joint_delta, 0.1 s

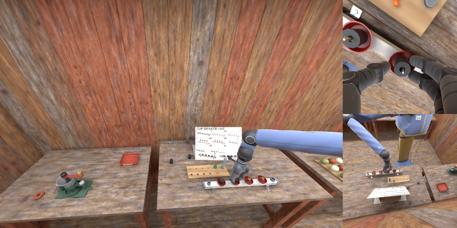R joints 93 81 -120 118 -68 -12 -165, 496 -568 100, -2 -3 -100, 33 -94 2, 33, tips 0 -29 177, 15 27 178, -15 27 178. Torso joints 894. Base. Camera 143 -31 885, 85 -20 -50, -23 -97 -1

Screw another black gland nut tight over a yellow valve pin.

R499500501496500503516489t500506500i500495500m500495500 B500500500
